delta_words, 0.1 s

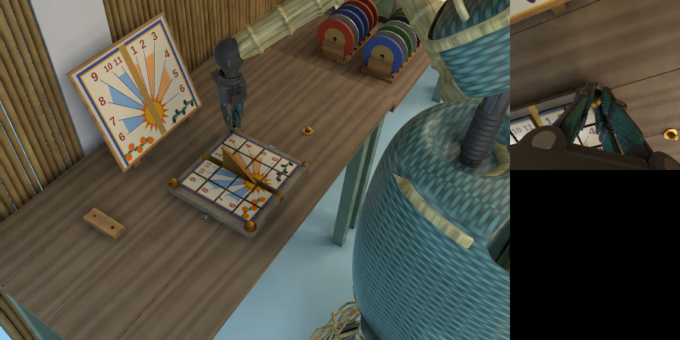R -66 1024 1134, 0 100 0, 93 0 36, 13. Base. Camera 1095, 0 74 67, 100 0 0

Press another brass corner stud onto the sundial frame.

R left 1 down 1 tipaway 0 close 13
